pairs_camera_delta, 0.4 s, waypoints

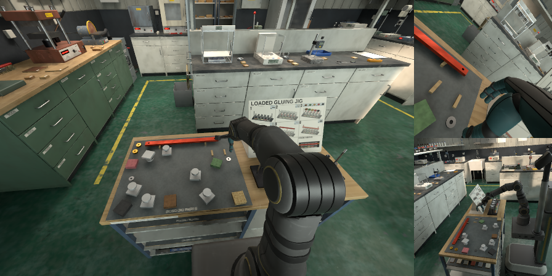R 114 32 732, 0 75 66, 10 -66 74, 56, tips 13 5 104, 18 74 105, 4 74 105. Base. Camera 631, 0 -75 -67

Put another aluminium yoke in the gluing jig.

position x=-168 y=+5 z=-2 rotation rx=+0.1 ry=+3.4 rz=+3.3 grip=-1 thumb thumb_x=+0 thumb_y=+0 thumb_z=+0 index index_x=+0 index_y=+0 index_z=+0 middle middle_x=+0 middle_y=+0 middle_z=+0
